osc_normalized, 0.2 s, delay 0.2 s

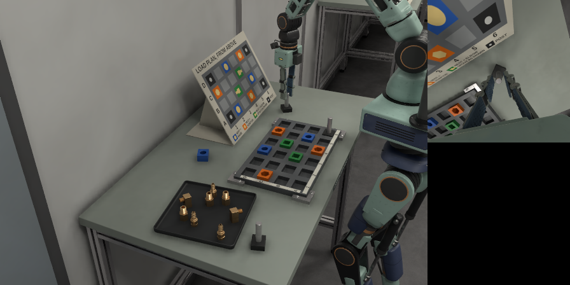R 482 -6 77, -1 -1 -100, 0 -100 1, 28. Base. Camera -430 1372 871, 59 -62 -53, -74 -67 -4

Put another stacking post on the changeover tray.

[-0.001, -0.001, -0.002, 0.000, 0.000, 0.000, 0.88, 0.000, 0.000, 0.000]
